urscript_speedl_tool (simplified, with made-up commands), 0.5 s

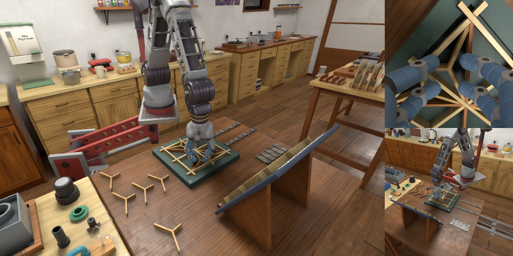R 18 478 615, 0 100 -1, -100 0 9, 22, tips 18 -18 146, 18 20 147, -18 19 146, -18 -18 146. Base. Camera 1335, -1 50 86, 100 2 0

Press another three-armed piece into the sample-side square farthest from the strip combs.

speedl(in_tool([-0.001, -0.013, 0.019, 0.00, 0.00, 0.00]), a=5)
rq_move(216)
set_thumb([0.000, 0.000, 0.000])
set_index([0.000, -0.002, -0.002])
set_middle([0.000, -0.003, 0.000])
set_ring([0.000, 0.000, 0.000])
set_base([0.000, 0.000, 0.000])
